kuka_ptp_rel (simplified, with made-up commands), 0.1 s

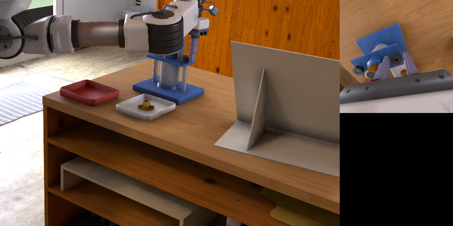R joints 35 94 -79 91 95 -101 -143, 777 94 133, -1 0 -100, 33 -95 0, 35. Torso joints 585. Base. Camera -37 -1320 608, 44 81 -38, 89 -45 7

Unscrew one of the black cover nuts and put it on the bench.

PTP_REL {A1 0.07, A2 -0.08, A3 -0.19, A4 0.14, A5 -0.07, A6 0.13, A7 13.14}
SET_torso({t1 1.3})
